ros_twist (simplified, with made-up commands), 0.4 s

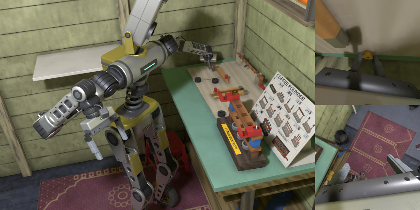R 336 -471 422, 42 0 -91, 0 -100 0, 110. L -75 834 29, -29 57 -77, -89 -45 0, 31. Base. Camera 1027 -1013 1162, -54 62 -57, 78 62 -7

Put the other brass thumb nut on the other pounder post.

right_twist: {linear: {x: 0.000, y: 0.000, z: 0.000}, angular: {x: 0.00, y: 0.00, z: 0.00}}
right_gripper: {position: 0.110}
left_twist: {linear: {x: 0.054, y: -0.035, z: 0.075}, angular: {x: 0.00, y: 0.00, z: -0.04}}
left_gripper: {position: 0.021}
cmd_vel: {linear: {x: 0.000, y: 0.000}, angular: {z: 0.000}}
